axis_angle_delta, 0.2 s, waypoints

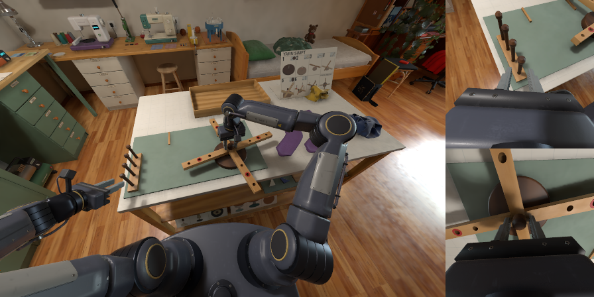R 493 -80 86, 0 0 -100, -21 98 0, 40. L 325 375 112, 71 -25 -66, -33 -94 0, 34. Base. Camera 48 -6 632, 62 -5 -78, -8 -100 0

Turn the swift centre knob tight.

right rotation: -0.13 -0.13 0.98 0.5
left position: 0.0 0.0 0.0; rotation: 0.83 -0.56 -0.01 0.2
base: 0.0 0.0 0.0
